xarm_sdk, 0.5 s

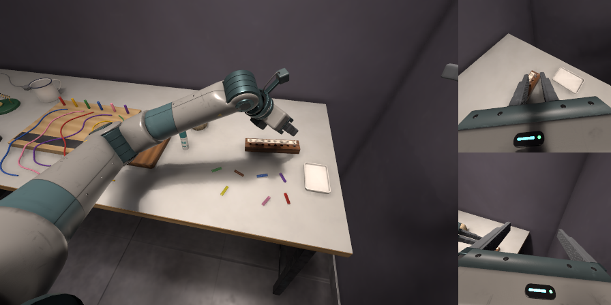R 597 -373 379, 93 23 -28, 24 -97 0, 128. L 671 -63 131, 48 -52 -71, -73 -69 2, 30. Camera 134 16 565, 67 14 -73, 20 -98 0
right.set_servo_cartesian([597.3, -372.8, 378.7, 180.0, -73.6, 13.8])
right.set_gripper_position(850)
left.set_servo_cartesian([670.5, -63.2, 130.9, 178.6, -45.1, -45.8])
left.set_gripper_position(202)

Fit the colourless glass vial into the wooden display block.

finish()
